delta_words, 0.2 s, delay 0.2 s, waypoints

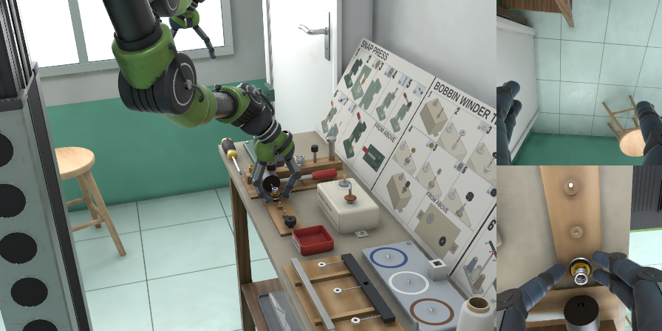R 22 660 1267, -2 100 0, -98 -2 -21, 29, tips 0 -24 146, 12 23 147, -12 23 147. L -212 466 1817, 0 100 0, -98 0 -20, 126, tips 0 75 145, 12 -74 147, -12 -74 147. Base. Camera 689, -3 42 91, 100 6 0

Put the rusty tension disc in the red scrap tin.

R up 21 tipaway 0 open 1t500500500i500501500m500500500 L right 0 tipaway 0 B500500500
